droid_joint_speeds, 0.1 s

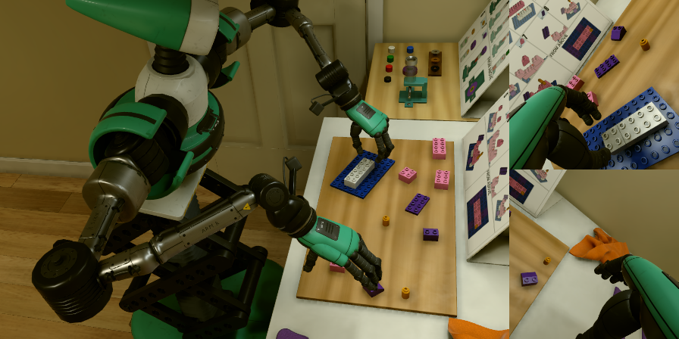R joints 120 92 -100 132 70 -68 43, 462 -313 942, 1 0 -100, 100 0 1, 96, tips 15 -12 123, 21 106 124, 4 106 125, -13 107 122, -28 104 102. L joints 93 69 -96 130 50 -54 48, 469 159 824, 3 2 -100, -91 42 -2, 40, tips 15 -18 124, 24 -73 125, 6 -73 125, -10 -42 59, -22 -41 53. Torso joints 183. Base. Camera 578 -957 1743, -27 72 -64, 96 24 -14

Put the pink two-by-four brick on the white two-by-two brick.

[0.00, 0.01, 0.00, 0.01, 0.00, 0.00, 0.00, 0.00, 0.000, 0.000, 0.000, 0.000, 0.000, 0.000, 0.000, 0.000, 0.000, 0.000, 0.000, 0.000, 0.000, 0.000, 0.000, 0.04, -0.22, 0.18, -0.63, 0.23, -0.11, 0.04, 0.55, 0.000, 0.000, 0.000, 0.000, 0.000, 0.000, 0.000, 0.000, 0.000, 0.000, 0.007, 0.017, 0.000, 0.000, 0.000, 0.000, 0.000, 0.000, 0.00]
